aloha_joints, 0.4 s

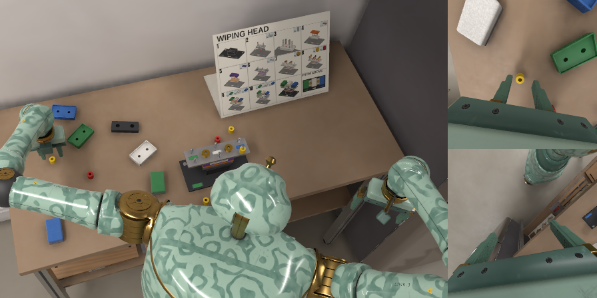R joints 19 134 7 131 163 -91 60, 300 -323 307, 0 0 -100, 0 100 0, 110. L joints 75 103 -90 93 117 -79 -137, 284 631 42, 1 -1 -100, 53 -85 1, 41. Torso joints 323. Base. Camera -357 3 1506, 50 7 -86, 30 -95 9
[1.304, 1.805, -1.575, 1.623, 2.048, -1.381, -2.396, 0.37, 0.339, 2.341, 0.117, 2.294, 2.846, -1.588, 1.053, 1.00, 0.323, 0.000, 0.000, 0.000]

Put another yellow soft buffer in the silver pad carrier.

[1.277, 1.784, -1.639, 1.602, 2.016, -1.268, -2.444, 0.37, 0.340, 2.341, 0.116, 2.294, 2.846, -1.588, 1.053, 1.00, 0.323, 0.000, 0.000, 0.000]
